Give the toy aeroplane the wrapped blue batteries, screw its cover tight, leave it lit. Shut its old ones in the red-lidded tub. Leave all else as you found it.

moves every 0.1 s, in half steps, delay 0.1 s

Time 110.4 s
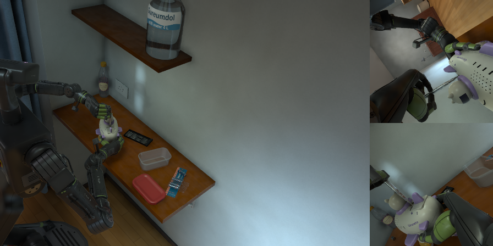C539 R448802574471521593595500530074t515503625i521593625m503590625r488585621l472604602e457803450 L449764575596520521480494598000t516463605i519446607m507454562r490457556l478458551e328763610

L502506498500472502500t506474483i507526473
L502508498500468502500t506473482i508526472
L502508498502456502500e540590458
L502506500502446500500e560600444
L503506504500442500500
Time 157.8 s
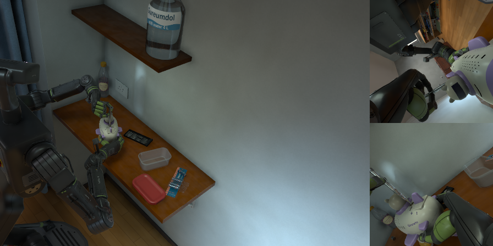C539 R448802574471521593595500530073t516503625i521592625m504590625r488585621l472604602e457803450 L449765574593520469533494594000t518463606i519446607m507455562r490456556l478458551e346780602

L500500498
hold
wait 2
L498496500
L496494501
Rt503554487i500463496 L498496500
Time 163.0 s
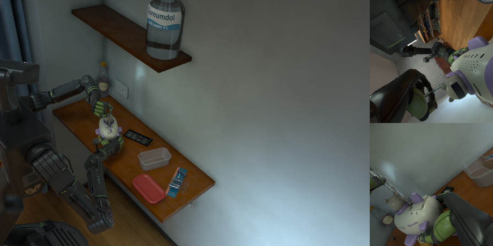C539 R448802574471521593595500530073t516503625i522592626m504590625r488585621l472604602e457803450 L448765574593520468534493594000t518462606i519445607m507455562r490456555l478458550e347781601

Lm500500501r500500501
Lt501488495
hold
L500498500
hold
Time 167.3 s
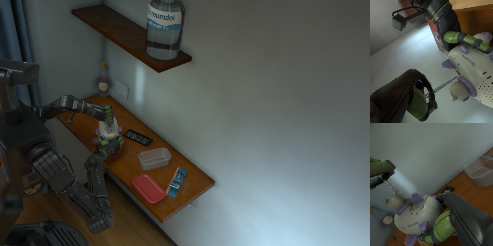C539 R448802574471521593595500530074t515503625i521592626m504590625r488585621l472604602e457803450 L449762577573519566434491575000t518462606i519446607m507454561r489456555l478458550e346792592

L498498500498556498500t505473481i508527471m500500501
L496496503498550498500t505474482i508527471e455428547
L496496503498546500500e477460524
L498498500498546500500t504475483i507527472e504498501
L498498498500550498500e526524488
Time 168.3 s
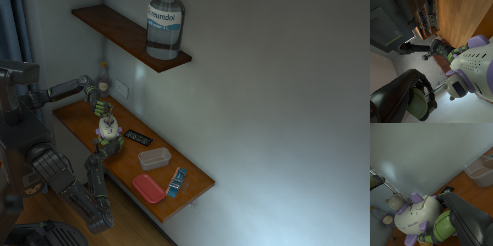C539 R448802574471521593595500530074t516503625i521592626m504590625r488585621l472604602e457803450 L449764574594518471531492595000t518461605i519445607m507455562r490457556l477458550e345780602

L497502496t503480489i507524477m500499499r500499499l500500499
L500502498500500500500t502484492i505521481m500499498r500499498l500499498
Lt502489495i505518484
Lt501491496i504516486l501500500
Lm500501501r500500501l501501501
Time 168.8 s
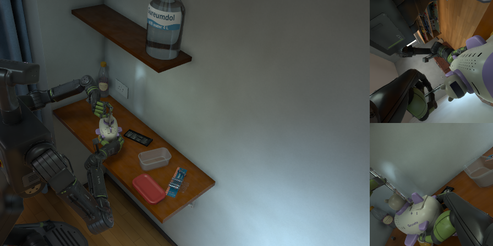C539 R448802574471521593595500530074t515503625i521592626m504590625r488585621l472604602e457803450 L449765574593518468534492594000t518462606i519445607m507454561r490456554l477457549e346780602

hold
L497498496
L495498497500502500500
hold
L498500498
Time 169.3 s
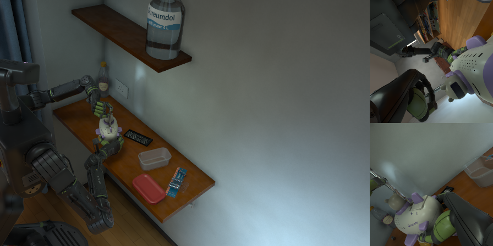C539 R448802574471521593595500530074t515503625i521592626m504590625r488585621l472604602e457803450 L448765574593519468534492594000t518463606i519446607m507455562r490456555l478458550e346780602

hold
hold
hold
L499498496
L499496496498500502500
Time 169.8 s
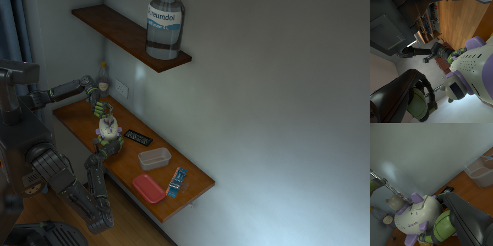C539 R448802574471521593595500530074t515503625i521592626m504590625r488585621l472604602e457803450 L448765574593519468534492594000t518463606i519446607m507455562r490456555l478458550e346780602

L499498496
hold
hold
Lt502488495i504515488m500500501l501500501
hold
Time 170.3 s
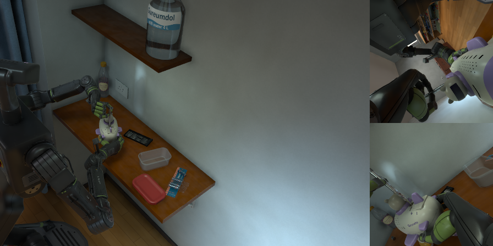C539 R448802574471521593595500530074t515503625i521592626m504590625r488585621l472604602e457803450 L448765573593519467534493594000t518463606i519446607m507455562r490456555l478458550e346780602

hold
hold
L498496500
hold
L498498498
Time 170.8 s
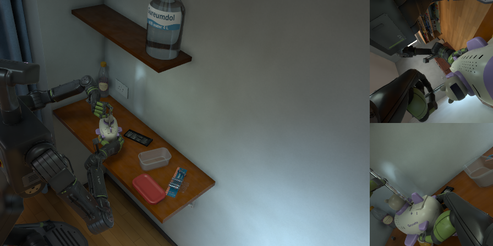C539 R448802574471521593595500530074t515503625i521592626m504590625r488585621l472604602e457803450 L448765574593519467534493594000t518463606i519446607m507455562r490456555l478458551e346780602

L500500498
hold
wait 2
L500496498
L500494498502498500500
L500498500
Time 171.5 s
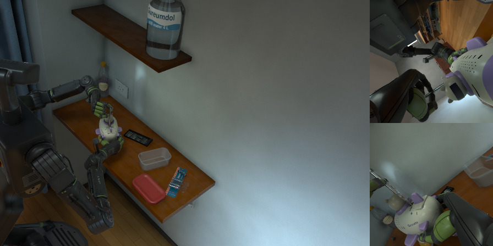C539 R448802574471521593595500530074t515503625i521592626m504590625r488585621l472604602e457803450 L448765574593519467534493594000t518463606i519446607m507455562r490456555l478458551e346780602

hold
hold
hold
L499508496
L499516496
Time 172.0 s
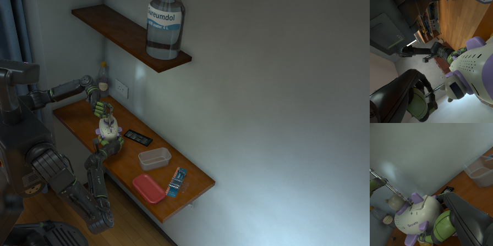C539 R448802574471521593595500530074t515503625i521592626m504590625r488585621l472604602e457803450 L448765574593519468534492594000t518463606i519446607m507455562r490456555l478458551e346780602

L497512496
L498510498t502484492i504517486
Lt503481489i505520483
Lt505478486i506522480
Lt505475484i506524477
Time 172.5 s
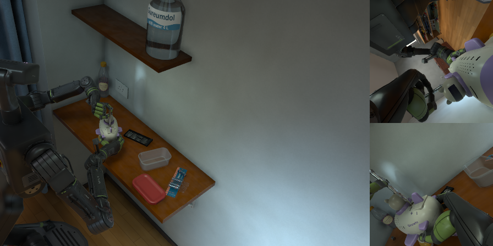C539 R448802574471521593595500530074t515503625i521593626m504590625r488585621l472604602e457803450 L448766574593519468534492594000t517463606i519446607m507455562r490456555l478458551e345781602

Lt505474483i507526474
Lt506473481i508526472
L500508498502496500500t506473482
L502510500502470502500t506474482i508527472
L504508499502446502500
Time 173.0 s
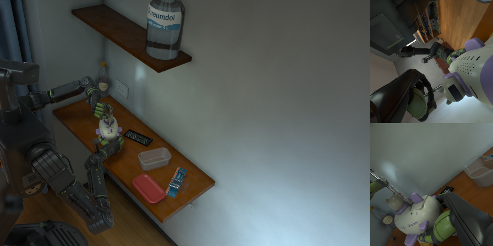C539 R448802574471521593595500530074t515503625i521593626m504590625r488585621l472604602e457803450 L449766574593519470532492594000t517461605i519445607m507455563r490456555l478458551e345781602

L500506498500458500500
hold
Rt505554487m500480497
hold
hold
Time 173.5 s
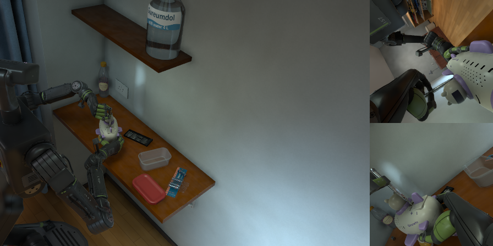C539 R448802574471521593595500530074t515503625i521593626m504590625r488585621l472604602e457803450 L449766574598519495507492599000t517461605i519444607m507455563r490456555l478458551e337782601

L500508498502480502500
L502508500502460502500e463480512
L500508500500454502500e464474514
L500506500500462500500
L500506498500480500500
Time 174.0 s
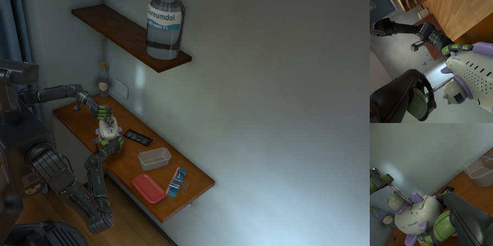C539 R448802574471521593595500530073t515503625i520593626m503590625r488585621l472604602e457803450 L450766575597519517485492598000t517461605i519444607m507455563r490456555l478458551e332778603

hold
hold
L500506498502482502500e504520487
L499506496502464502500e521556464
L499506496500456502500e537584438
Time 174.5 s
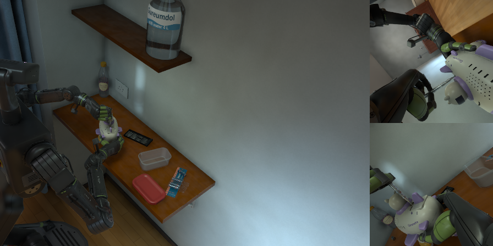C539 R448802574471521593595500530073t516503625i520593626m503590625r488585621l472604602e457803450 L450766576594519530472491596000t517461605i519444607m507455563r490456555l478458551e332780603

Rt504554487i500462496 L500506500500458500500e546586426
L500506502500474500500
hold
hold
L496506501500498502500
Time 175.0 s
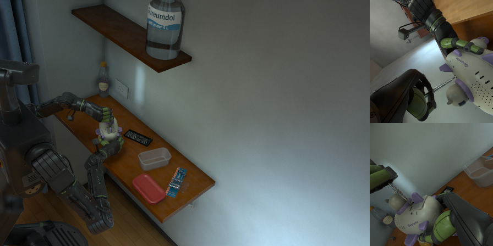C539 R448802574471521593595500530073t516503625i521593626m504590625r488585621l472604602e457803450 L450765576583518553448492585000t517461605i519444607m507455563r490456555l478458551e340794591

L498506500
hold
L500506500500494500500e507516481
L500508498502470502500e540546441
L502508498502446502500e571560408
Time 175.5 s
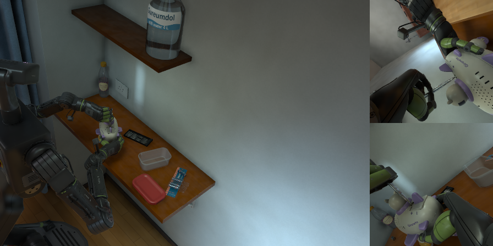C539 R448802574471521593595500530073t516503625i521593626m504590625r488585621l472604602e457803450 L449765577582519555446492584000t517461605i519444607m507455563r490456555l478458551e341795590

L500506498500450502500e563544420
hold
L496506501500492502500
hold
hold
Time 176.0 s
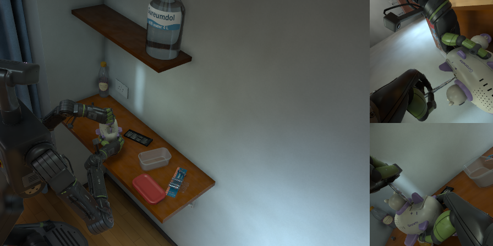C539 R448802574471521593595500530073t516503625i521593626m504590625r488585621l472604602e457803450 L449765577562519576424492564000t517461605i519444607m507455563r490456555l478458551e353804576

hold
L498506500500496500500t506475483i508528471
L500508500500470502500e533506475
Rt503554487 L500506500501442504500e567496472
L500504498500450502500e558488483
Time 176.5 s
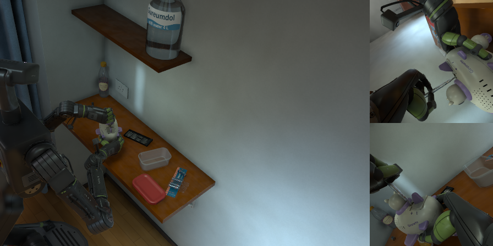C539 R448802574471521593595500530073t516503625i521593626m504590625r488585621l472604602e457803450 L449765578555519581418492557000t517461605i519444607m507455563r490456555l478458551e356804573

L498504500502476500500
hold
hold
hold
hold
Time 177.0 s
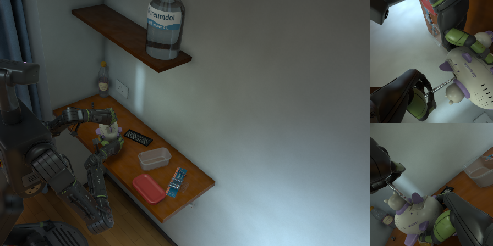C539 R448802574471521593595500530073t515503625i521592626m504590625r488585621l472604602e457803450 L448765578535518592408492537000t517461605i519444607m507455563r490456555l478458551e363803571

L498504500500464502500e544484493
L498504502500436502500
L498502498500450500500
hold
hold
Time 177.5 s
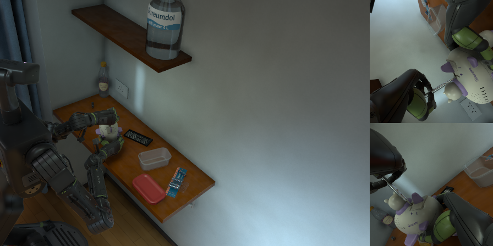C539 R448802574471520593595500530073t515503625i521592626m504590625r488585621l472604602e457803450 L447765579507519598401492509000t517461605i519444607m507455563r490456555l478458551e374800566

hold
hold
hold
L498496498
L496488501
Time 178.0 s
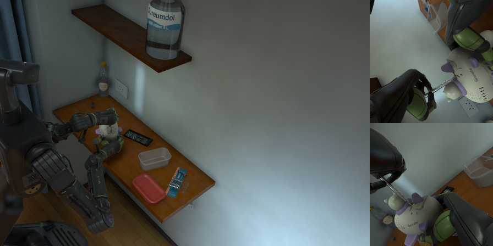C539 R448802574471521593595500530073t515503625i521592626m504590625r488585621l472604602e457803450 L447765579505519598401493507000t517461605i519444607m507455563r490456555l478458551e375800566

L496484501
L498486500t505478487i507526474m500500499
L498490498t505482491i507524478m500499498r500499498l500499499
Lt504487494i505521481
Lt503491497i504518485
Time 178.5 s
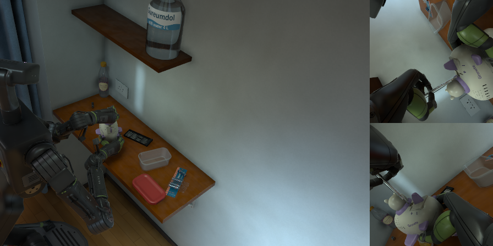C539 R448802574471521593595500530073t515503625i521592626m504590625r488585621l472604602e457803450 L447762579505519598401492507000t518461605i519445607m507455562r490456555l478458550e377798566

Lt502491497i504516486
Lm500501501r500500501l500501501
hold
L496498503
L494500503t502488495i504515487m500500501r500501500
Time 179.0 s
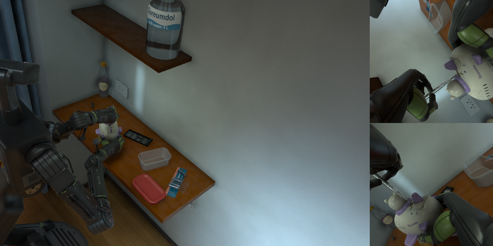C539 R448802574471521593595500530073t515503625i521592626m504590625r488585621l472604602e457803450 L447762579505519598401492507000t519464607i519446607m507455561r490456555l477458550e377798566

hold
hold
hold
L500496500500538500500
L500496500500574500500e414508572
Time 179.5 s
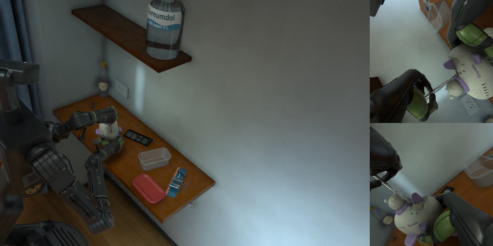C539 R448802574471521593595500530073t515503625i521592626m504590625r488585621l472604602e457803450 L447762579505519598401492507000t519464607i519446607m507455562r490457555l477458550e376799566

L494498499500586500500t502486493i504516486
L494500499498586498500t502481490i505519482
L496498499498580498500t503478486i506522479
L495498497498572498500t504475484i507524476e391434593
L496498499498566498500t504473482i507525473
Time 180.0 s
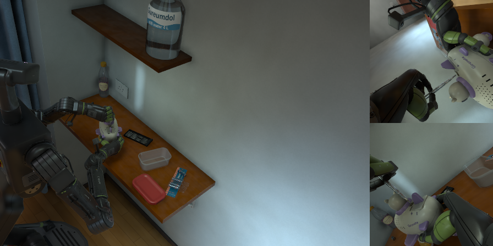C539 R448802574471521593595500530073t515503625i521592626m504590625r488585621l472604602e457803450 L449763577568519570430491571000t519463606i519446607m507455562r490457555l477458550e349795588

L494496501498556498500t504473483i508526472e424412572
L496496501498546498500
L496498501498542500500
L498498502498542500500e487466518
L498498502500546498500e510508497
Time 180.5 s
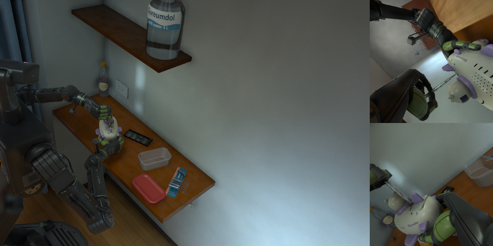C539 R448802574471521593595500530073t515503625i521592626m504590625r488585621l472604602e457803450 L449764575594520529472491596000t520461605i519445607m507455562r490457555l477458550e331775605

L495500497498556498500t503477485i508527473l501500500e534530485
L495500495498562498500t502481489i507524477
L495498495499556496500t501484492i506522480m500500499
L497500496500544498500t502481489i507524477e553508492
L497500496500530500500t502478486i507525474m499500500
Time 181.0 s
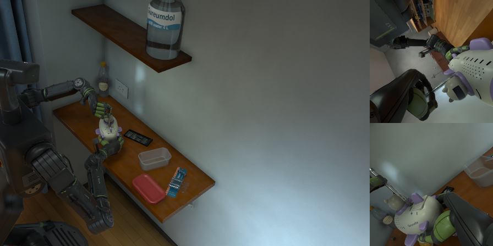C539 R448802574471521593595500530073t515503625i521592626m504590625r488585621l472604602e457803450 L449765575597519483519492598000t519461606i519445607m507455562r490457555l478458550e339779603

L497502496500516500500t502479488i507524476m500500501
L497500496500506500500t502483491i506523479
L498500498500502500500t501487494i505520482m500500499r500499499l500500499
L500498498t500492497i504517486
Lm500500499l501500500
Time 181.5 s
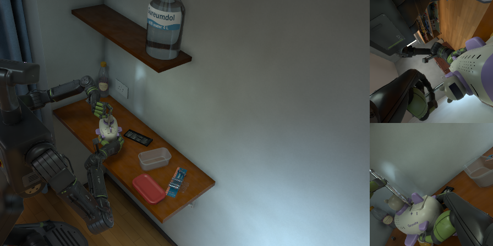C539 R448802574471521593595500530073t515503625i521592626m504590625r488585621l472604602e457803450 L448766574593519468534492594000t519461606i519445607m507455562r490457555l478458550e345779602

Lm500500501l500500501
L498498498t501489496i504515487r500501501
hold
hold
L499498496
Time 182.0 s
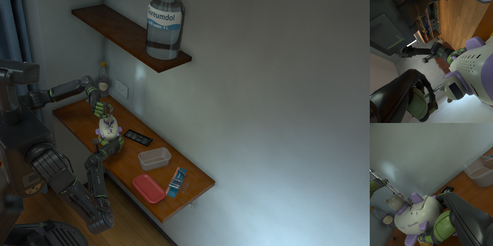C539 R448802574471521593595500530073t515503625i521592626m504590625r488585621l472604602e457803450 L448765574593519468534492594000t519464607i519446607m506455562r490457555l478458550e345779602

hold
Lt501488495l501500500
hold
L500496498502496500500
L500492500502478500500
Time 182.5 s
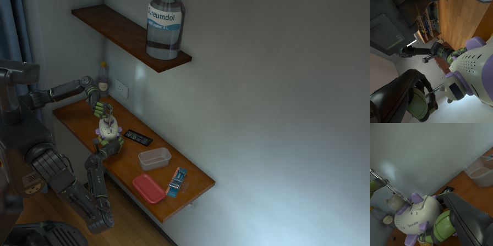C539 R448802574471521593595500530073t515503625i521592626m504590625r488585621l472604602e457803450 L448766574593519468534492594000t519464607i519446607m506455562r490457556l478458550e345779602

L500490500502472500500
L498494498500496500500
L498502498500518500500
L500502500500520500500
L500502498500512500500
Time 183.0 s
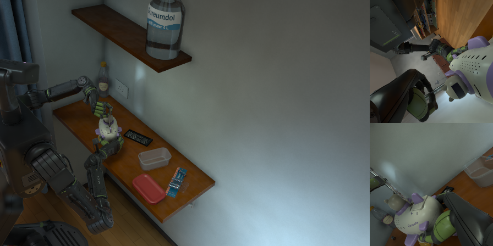C539 R448802574471521593595500530073t515503625i521592626m504590625r488585621l472604602e457803450 L448765574595519474528491596000t519464607i519446607m506455562r490457556l478458550e343780603

hold
L497498496500502500500
Lt500487494
hold
hold
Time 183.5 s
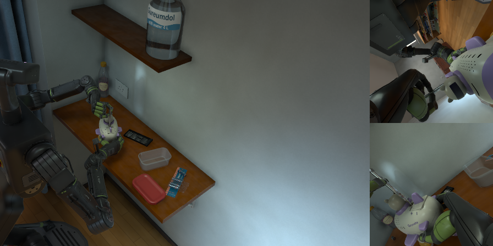C539 R448802574471521593595500530073t515503625i521592626m504590625r488585621l472604602e457803450 L448765574593519468534491594000t519464607i519446607m506455562r490457556l478458550e345779602

hold
L500498498
hold
hold
L500494498500484500500
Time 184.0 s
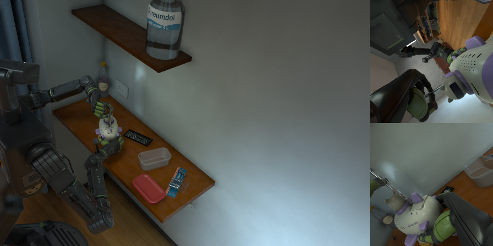C539 R448802574471521593595500530073t515503625i521592626m504590625r488585621l472604602e457803450 L448765574593519468534491594000t518464607i519446607m506455562r490457556l478458550e345779602

L499490496500472502500
L495494497500490500500
L496502499500516500500
L500504500500520500500e523492503
L500500498500514498500
